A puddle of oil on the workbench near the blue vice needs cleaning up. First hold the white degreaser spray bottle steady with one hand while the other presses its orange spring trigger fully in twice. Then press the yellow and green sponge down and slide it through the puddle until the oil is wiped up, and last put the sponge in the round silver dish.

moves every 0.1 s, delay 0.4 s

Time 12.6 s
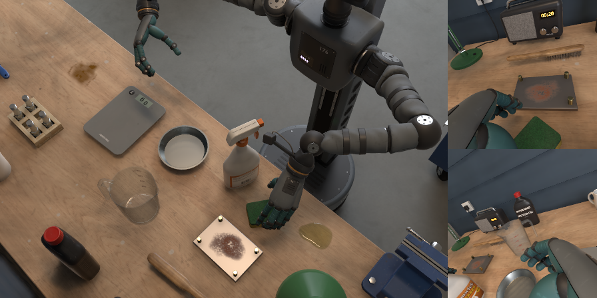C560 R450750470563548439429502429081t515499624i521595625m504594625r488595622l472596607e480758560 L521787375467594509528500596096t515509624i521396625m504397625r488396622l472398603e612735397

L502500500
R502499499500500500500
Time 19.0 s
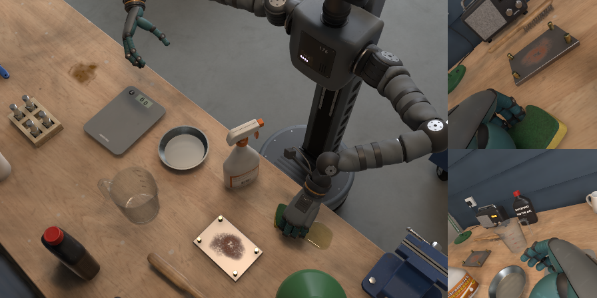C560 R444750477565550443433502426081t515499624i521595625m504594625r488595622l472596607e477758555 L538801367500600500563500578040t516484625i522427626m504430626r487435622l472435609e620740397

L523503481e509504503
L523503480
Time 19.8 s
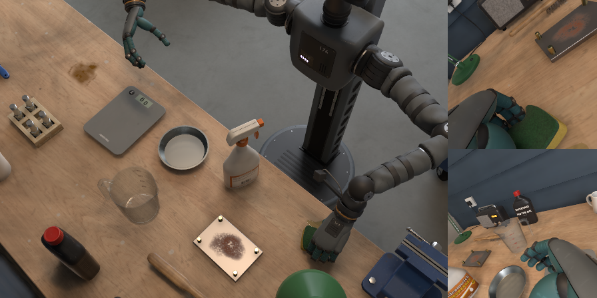C560 R444750477565550443433502426081t515499624i521595625m504594625r488595622l472596607e477758554 L557801350500600500563500578040t516484625i522427626m504430626r487435622l472435609e632746399

L496503529
L481503529
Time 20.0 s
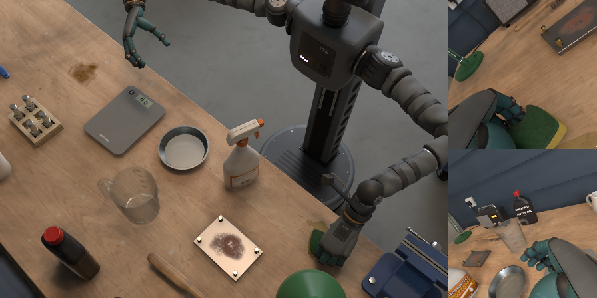C560 R444750476565550443433502426081t515499624i521595625m504594625r488595622l472596607e477758554 L562802348500600500563501578040t516484625i522427626m504430626r487435622l472435609e635747401

L474503528
L472502528
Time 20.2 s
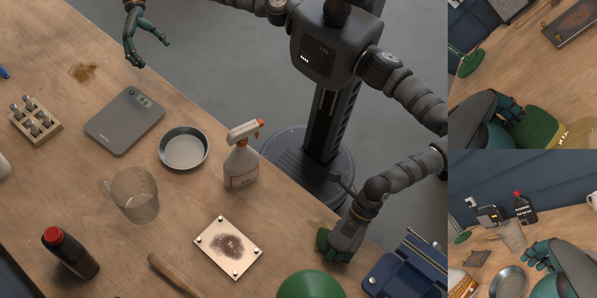C560 R444750476565550443433502426081t515499624i521595625m504594625r488595622l472596607e477758554 L565802350500600499563501578040t516484625i522427626m504430626r487435622l472435609e639749403

R501500500 L472502528e479489490
L473503527e479487491
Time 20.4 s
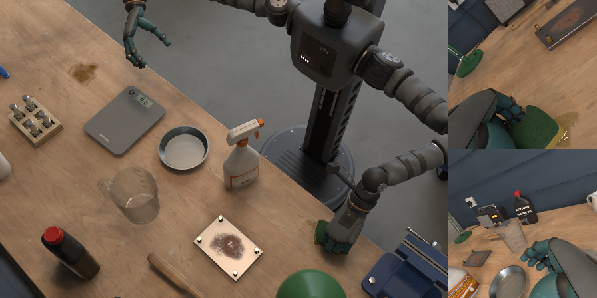C560 R444749476565550443433502426081t515499624i521595625m504594625r488595622l472596607e477758554 L564801356499600499563501578040t514484625i521427626m504430626r487435622l472435609e641750404

L476502524
L481502521
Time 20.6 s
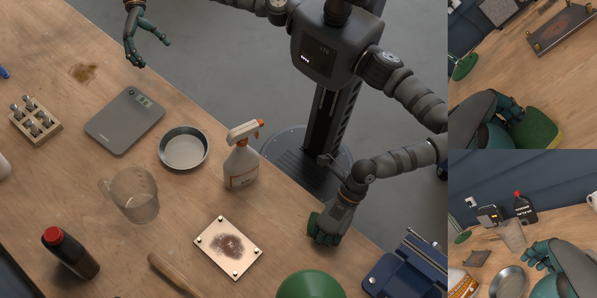C560 R444750476565550443433502426081t515499624i521595625m504594625r488595622l472596607e477758554 L558802363500600499563501578040t513484625i521428625m504430626r487435622l472435609e639749403

L489502513
hold
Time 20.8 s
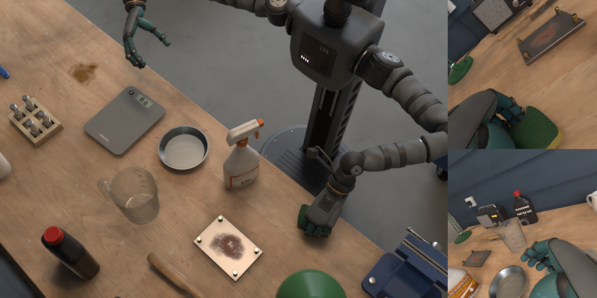C560 R444750476565550443433502426081t515499624i521595625m504594625r488595622l472596607e477758554 L553802367500600499563501578040t513484625i521428625m504430626r487435622l472435609e635747401

L500503503
R501500501
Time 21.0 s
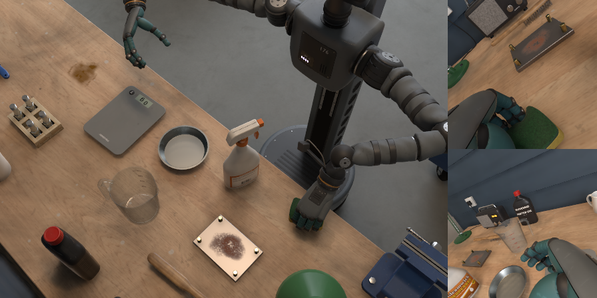C560 R444750476565550443433502426081t515499624i521595625m504594625r488595622l472596607e477758554 L547802373500600499563501578040t513484625i521428625m504430626r487435622l472435609e630745399

L500501503
L499492508
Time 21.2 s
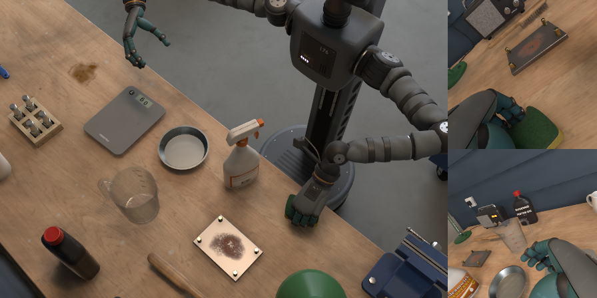C560 R444750476565550443433502426081t515499624i521595625m504594625r488595622l472596607e477758554 L545802375500600499563500578040t513484625i521428625m504430626r487435622l472435609e628744398

L498481516
L497472527
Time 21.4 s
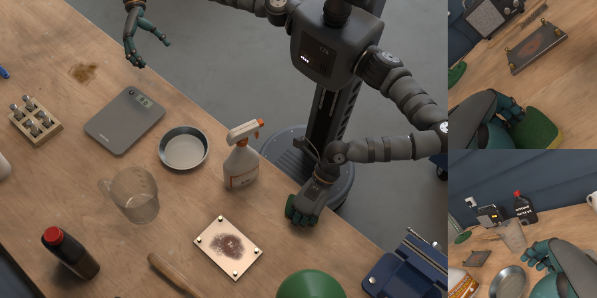C560 R444750476565550443433502426081t515499624i521595625m504594625r488595622l472596607e477758554 L545802375500600499563501578040t513484625i521428625m504430626r487435622l472435609e628744398

L497469537500501500500
R502499501 L497470542
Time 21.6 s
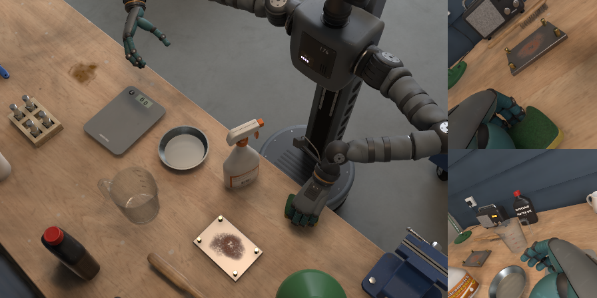C560 R444750476565550443433502426081t515499624i521595625m504594625r488595622l472596607e477758554 L545801375500600499563500578040t513484625i521428625m504430626r487435622l472435609e628744398

L496471544500501500500
L496472545500502500500e485475503
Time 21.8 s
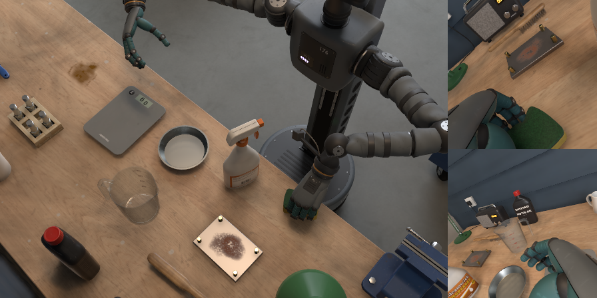C560 R444750476565550443433502426081t515499624i521595625m504594625r488595622l472596607e477758554 L544796380500600500563500578041t514485625i521428626m504430626r487435622l472435609e628743399

L495472546e481471505
L490474546501501500500e474469506
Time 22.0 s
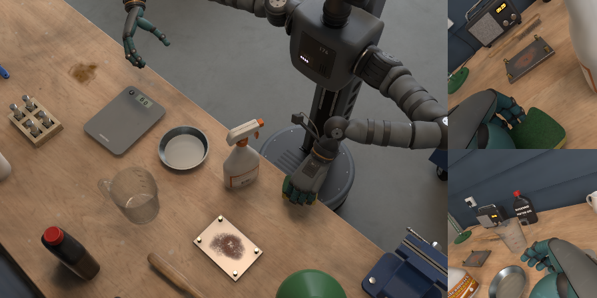C560 R444750476565550443433502426081t515499624i521595625m504594625r488595622l472596607e477758554 L543791386500600500563500577041t514485625i521428626m504430626r487435622l472435609e627740399

L484479545501501500500
L477484543501502500500
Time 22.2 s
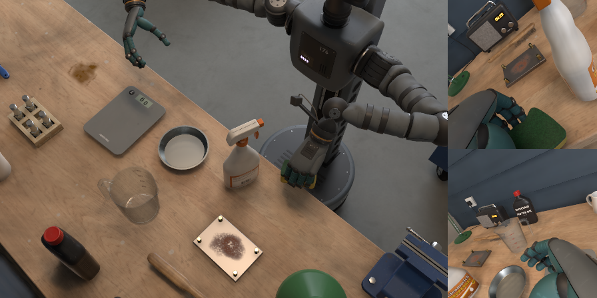C560 R444750477565550443433502426081t515499624i521595625m504594625r488595622l472596607e477758554 L542783399500600499564501577040t514484625i521428626m504430626r487435622l472435609e625736399

L471489541
L465495537501501500500
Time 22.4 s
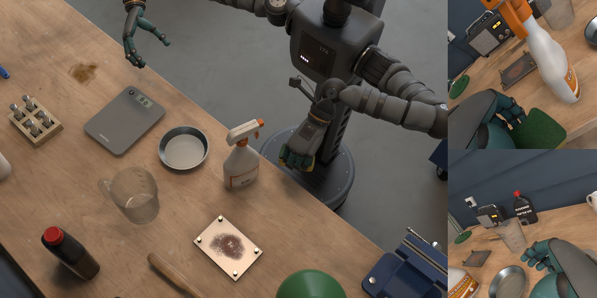C560 R444750476565550443433502426081t515499624i521595625m504594625r488595622l472596607e477758554 L541777409500600499565501576040t514484625i521428626m504430626r487435622l472435609e621730400

L460500532501502500500e448485518
L456504523e451492518
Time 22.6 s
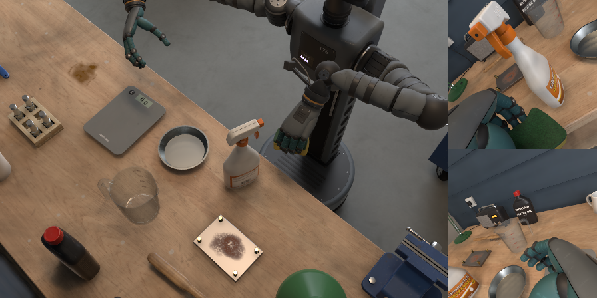C560 R444750477565550443433502426081t515499624i521595625m504594625r488595622l472596607e477758555 L537773419500600499566501575040t514484625i521428626m504430626r487435622l472435609e614723402

L453507514500501501500
L452510504
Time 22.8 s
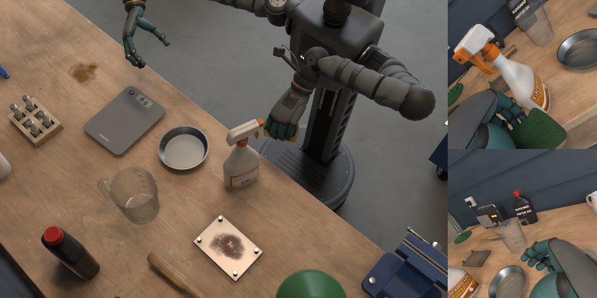C560 R444750477565550443433502426081t515499624i521595625m504594625r488595622l472596607e477758554 L530771428501600499567500575040t514484625i521428626m504430626r487435622l472435609e604717405

L451513495
L451514489
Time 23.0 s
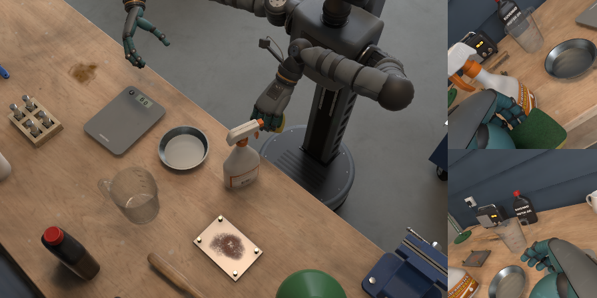C560 R444750477565550443433502426081t515499624i521595625m504594625r488595622l472596607e477758555 L520771434501600500568499574040t514484625i522428626m504430626r487435622l472435609e592713409

L452514487500501501500
L453514486e467521513
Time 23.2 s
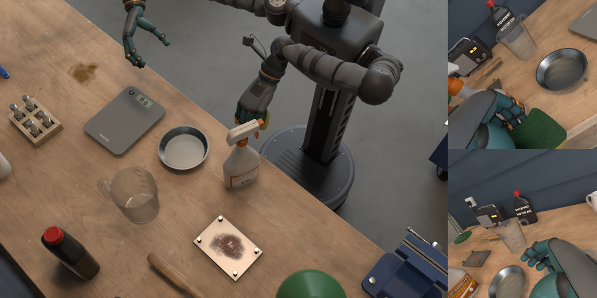C560 R444750477565550443433502426081t515499624i521595625m504594625r488595622l472596607e477758555 L509773437501600500568499573040t514484625i522428626m504430626r487435622l472435609e581713413

L453514485e467527514
L453514486e465538515
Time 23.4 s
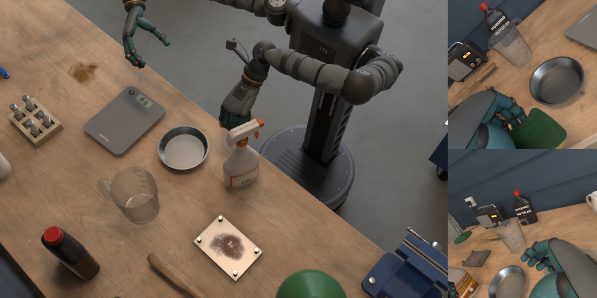C560 R444750477565550443433502426081t515499624i521595625m504594625r488595622l472596607e477758555 L498776436501600500568499573040t514484625i522428626m504430626r487435622l472435609e573716416

L455513486499501502500e466543518
L464511487e471536521
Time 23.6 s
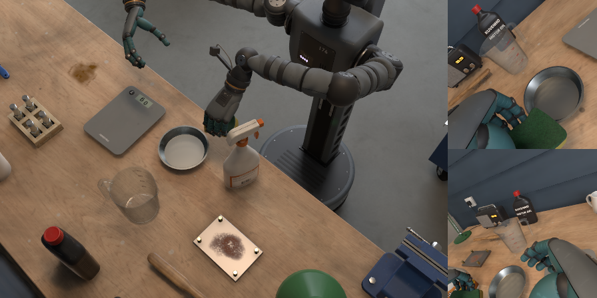C560 R444750476565550443433502426081t515499624i521595625m504594625r488595622l472596607e477758555 L489779434502600500569499573040t514484625i522428626m504430626r487435622l472435609e565720418

L476508490e478526521
L489504494e489515513
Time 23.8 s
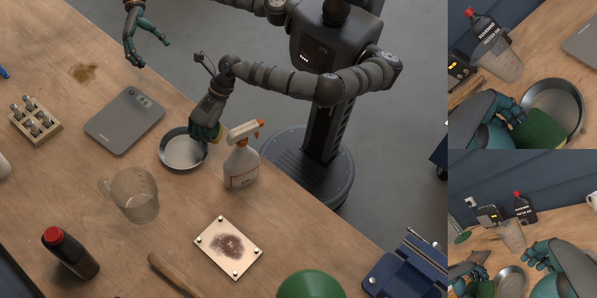C560 R444750477565550443433502426081t515499624i521595625m504594625r488595622l472596607e477758555 L476783431501600500569499573040t514484625i522428626m504430626r487435622l472435609e558726422

L499501496
hold
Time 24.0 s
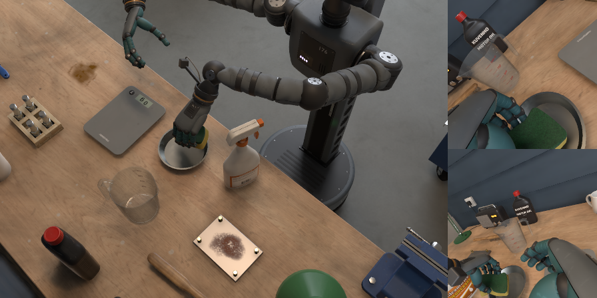C560 R444750477565550443433502426081t515499624i521595625m504594625r488595622l472596607e477758555 L468785429501600501569499572040t514484625i522428626m504430626r487435622l472435609e550735426

hold
hold
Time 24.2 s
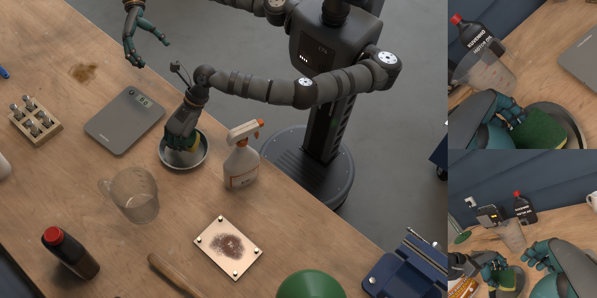C560 R444750477565550443433502426081t515499624i521595625m504594625r488595622l472596607e477758555 L461787428501600500569499572040t514484625i522428626m504430626r487435622l472435609e546740430

hold
hold
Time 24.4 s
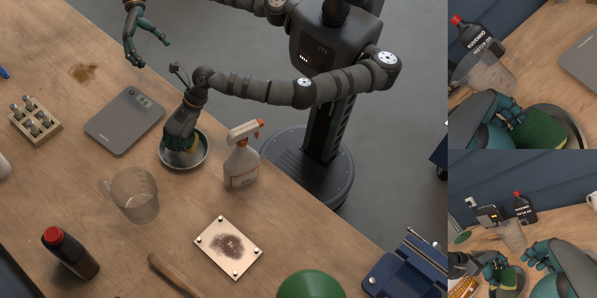C560 R444750477565550443433502426081t515499624i521595625m504594625r488595622l472596607e477758555 L460787427500600500569500572040t514484625i522428626m504430626r487435622l472435609e545741431

L503500499
hold
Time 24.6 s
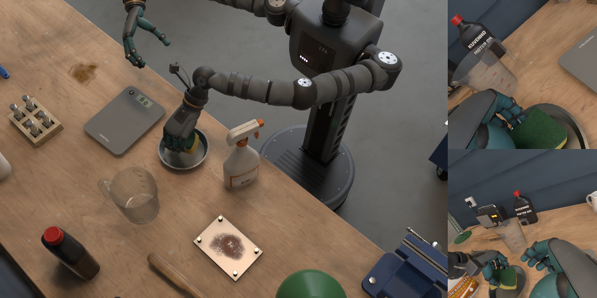C560 R444750477565550443433502426081t515499624i521595625m504594625r488595622l472596607e477758555 L460787427500600500569500572040t514484625i522428626m504430626r487435622l472435609e545741431

L503499500
hold
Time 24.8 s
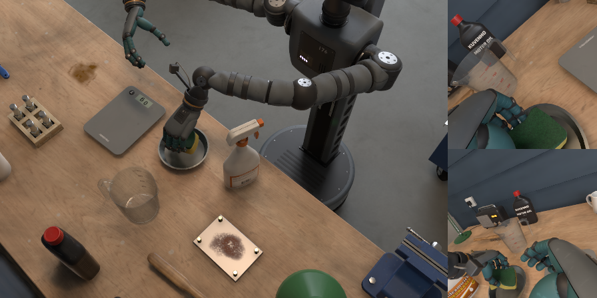C560 R444750477565550443433502426081t515499624i521595625m504594625r488595622l472596607e477758555 L460787427500600500569500572040t514484625i522428626m504430626r487435622l472435609e545741431

hold
L503507501
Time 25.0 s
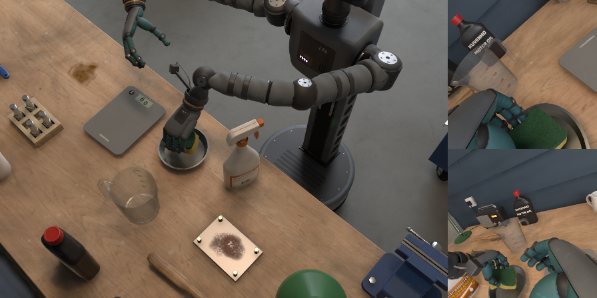C560 R444750477565550443433502426081t515499624i521595625m504594625r488595622l472596607e477758555 L460787426500600500569500572040t514484625i522428626m504430626r487435622l472435609e545741431

L503514501e497514499
L503518501
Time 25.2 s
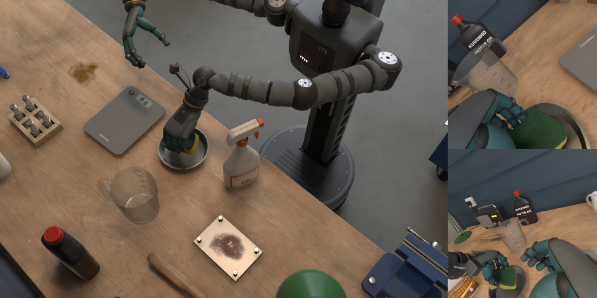C560 R444750477565550443433502426081t515499624i521595625m504594625r488595622l472596607e477758555 L461787426500600500569500572040t514484625i522428626m504430626r487435622l472435609e545741431

L503520501
L502518501
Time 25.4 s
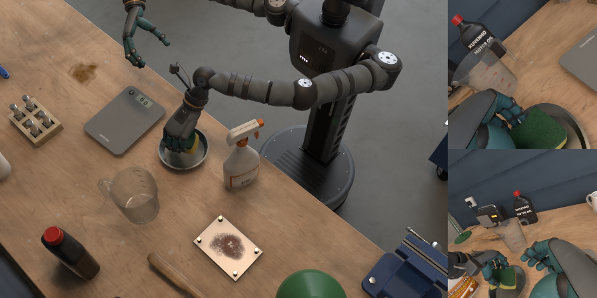C560 R444750477565550443433502426081t515499624i521595625m504594625r488595622l472596607e477758555 L461787427500600500569500572040t514484625i522428626m504430626r487435622l472435609e546741430

L502514501
L503507501t501496500i500499500m500497500r500496500l500494501
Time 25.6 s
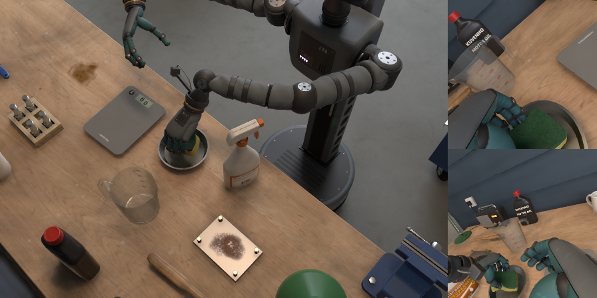C560 R444750477565550443433502426081t515499624i521595625m504594625r488595622l472596607e477758555 L461790427500600500569500572040t514484625i522428626m504430626r487435622l472435609e545744430

L503502501t501505500i500490501m500488500r500487501l499484501
Lt501510500i500484500m500483499r501481500l500477500
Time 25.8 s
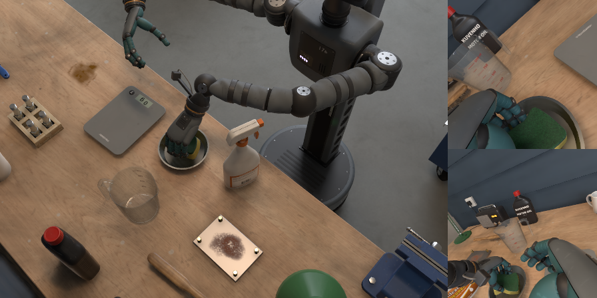C560 R444750476565550443433502426081t515499624i521595625m504594625r488595622l472596607e477758555 L461796427500600500569500572040t514484625i521428626m504430626r487435622l472435609e545746429

Lt501509499i499486499m500484498r501484500l500481498
Lt501507499i499491499m500490499r500487499l501489498
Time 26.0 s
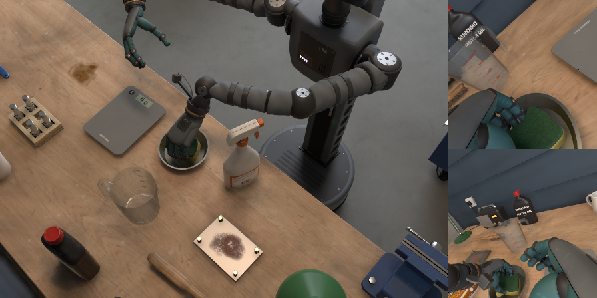C560 R444750477565550443433502426081t515499624i521595625m504594625r488595622l472596607e477758555 L461799427500600500569500572040t514485625i521428626m504430626r487435622l472435609e545748429

Li499495499m500496500
Lt500501500i500499500
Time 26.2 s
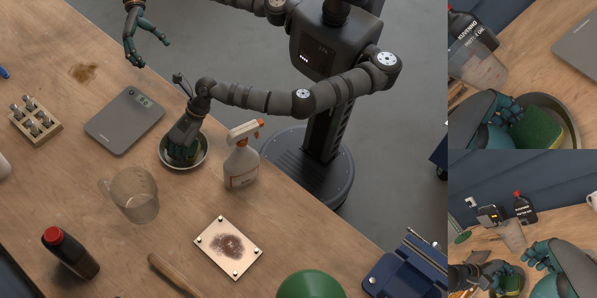C560 R444750477565550443433502426081t515499624i521595625m504594625r488595622l472596607e477758555 L461799427500600500569500572053t514489625i522420626m504422626r487426623l471424611e545748428

Lt500499500i500502500m500501500
hold
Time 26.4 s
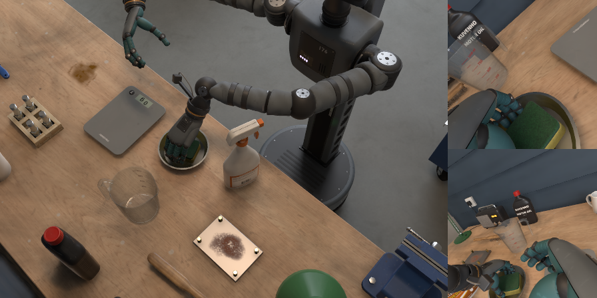C560 R444750477565550443433502426081t515499624i521595625m504594625r488595622l472596607e477758555 L461799427500600500569500572069t515495624i521411625m504412625r488415622l472412610e545748428

hold
L502488500t500505500i500495500m500495500r500494500l500495498
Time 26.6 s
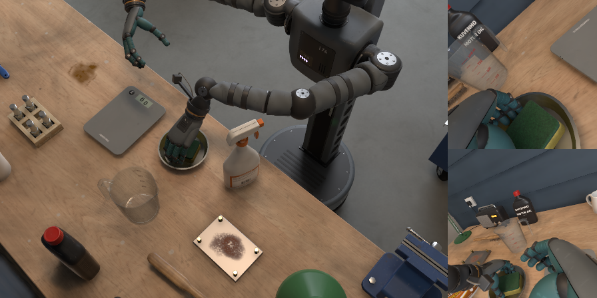C560 R444750477565550443433502426081t515499624i521595625m504594625r488595622l472596607e477758555 L461799427500600500569500572073t515497624i521409625m504410625r487411622l472410609e545749428

L503476501t500502500i500498500m500498500r500498500l500498499
L506465504t500507500i500493500m500493500r500493500l500494497
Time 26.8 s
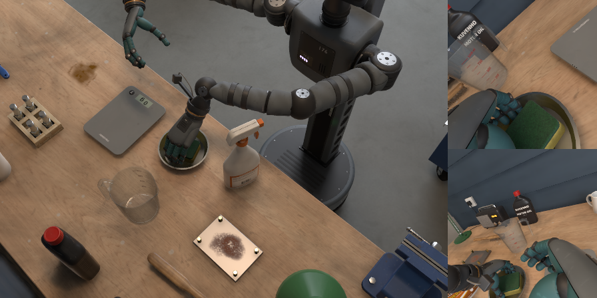C560 R444750477565550443433502426081t515499624i521595625m504594625r488595622l472596607e477758555 L461799427500600500569500572072t515497624i521409625m504410625r487410622l472409609e545749428

L509458507t500509500i500493501m500490500r500491500l500492496
L511456510t500509500l500493497
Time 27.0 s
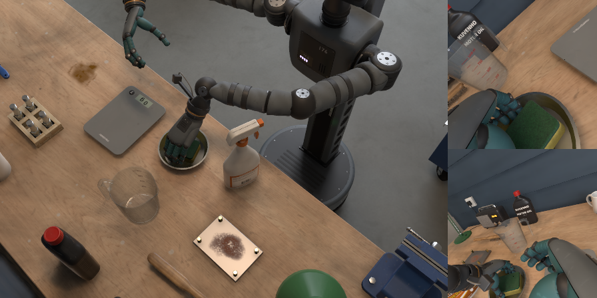C560 R444750477565550443433502426081t515499624i521595625m504594625r488595622l472596607e477758555 L461799427500600500569500572071t515496624i521410625m504410625r487410622l472409609e545748428

L513458512i500495500l500496498
L512467511
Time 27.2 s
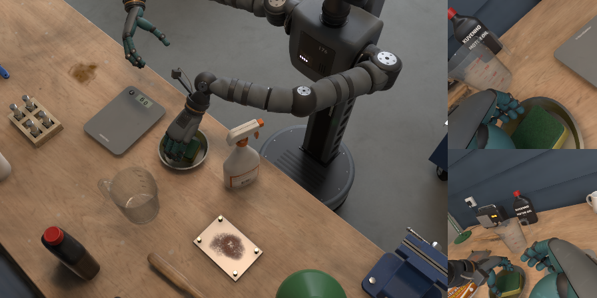C560 R444750477565550443433502426081t515499624i521595625m504594625r488595622l472596607e477758555 L461792428500600500569500572077t515499624i521407625m504407625r487407622l472406607e545746429

L509477508
L506488504
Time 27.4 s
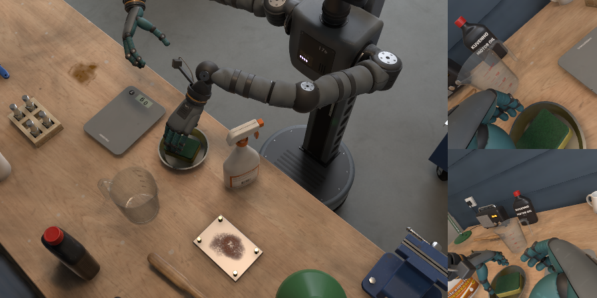C560 R444750477565550443433502426081t515499624i521595625m504594625r488595622l472596607e477758555 L463782429500600500569501572090t515506624i521400626m504401625r487400622l472401605e546741429

hold
L502499500
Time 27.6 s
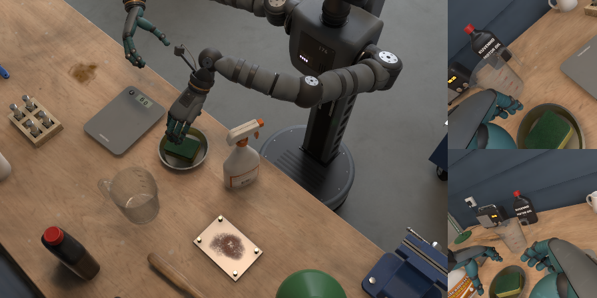C560 R444750477565550443433502426081t515499624i521595625m504594625r488595622l472596607e477758555 L466773432499600499569501572096t515509624i521399626m504398625r487398622l472399604e548737429

hold
hold
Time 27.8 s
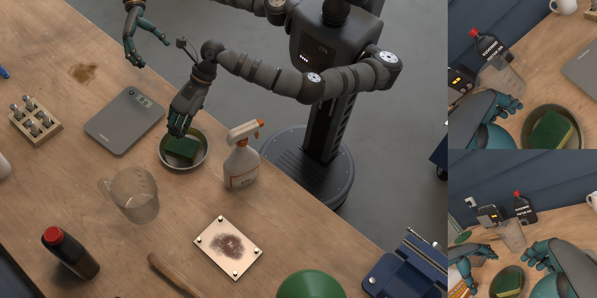C560 R444750477565550443433502426081t515499624i521595625m504594625r488595622l472596607e477758555 L467770433500600499569501572096t515509624i521398625m504398625r487398622l473402605e548734430

hold
hold
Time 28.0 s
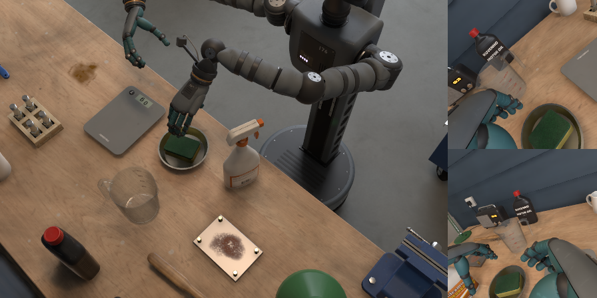C560 R444750477565550443433502426081t515499624i521595625m504594625r488595622l472596607e477758555 L467769433500600500569500572096t515509624i521398625m504398625r487398622l473402605e548733430

hold
hold
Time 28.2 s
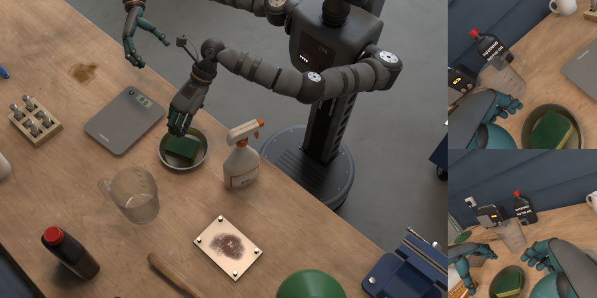C560 R444750476565550443433502426081t515499624i521595625m504594625r488595622l472596607e477758555 L467769433500600500569500572096t515509624i521397625m504398625r487398622l473402605e548733430

hold
hold
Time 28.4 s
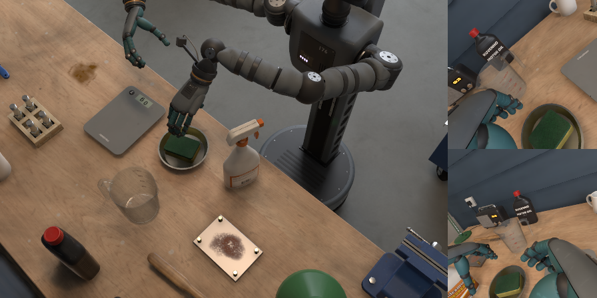C560 R444750477565550443433502426081t515499624i521595625m504594625r488595622l472596607e477758555 L467769433500600500569500572096t515509624i521397625m504398625r487398622l473402605e548733430

hold
hold
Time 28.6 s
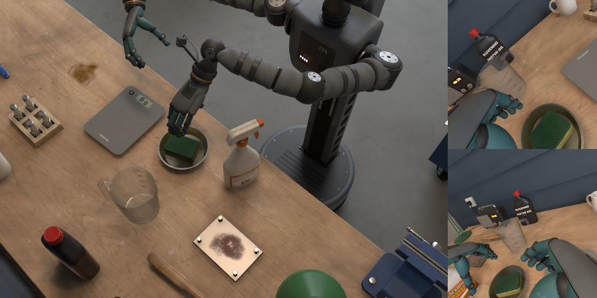C560 R444750477565550443433502426081t515499624i521595625m504594625r488595622l472596607e477758555 L467769433500600500569500572096t515509624i521397625m504398625r487398622l473402605e548733430

hold
hold
